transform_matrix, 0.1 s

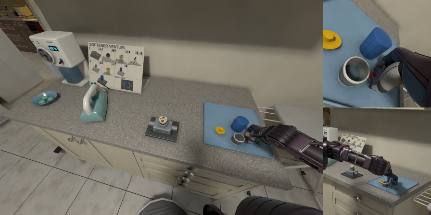R 314 -476 27, 0 -1 -100, 80 -60 0, 14, tips 13 20 104, 13 57 105, 6 36 62, -9 33 56, -18 33 50. Base. Camera 128 -21 528, 68 -15 -72, -21 -98 0
matrix: 0.600 0.800 -0.002 0.314 0.800 -0.600 -0.006 -0.476 -0.006 0.002 -1.000 0.027; gripper: 0.014; thumb: 0.013 0.020 0.104; index: 0.013 0.057 0.105; middle: 0.006 0.036 0.062; ring: -0.009 0.033 0.056; little: -0.018 0.033 0.050
base: 0.000 0.000 0.000

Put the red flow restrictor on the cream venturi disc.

matrix: 0.600 0.800 -0.002 0.314 0.800 -0.600 -0.005 -0.476 -0.005 0.002 -1.000 0.026; gripper: 0.008; thumb: 0.013 0.024 0.104; index: 0.013 0.053 0.105
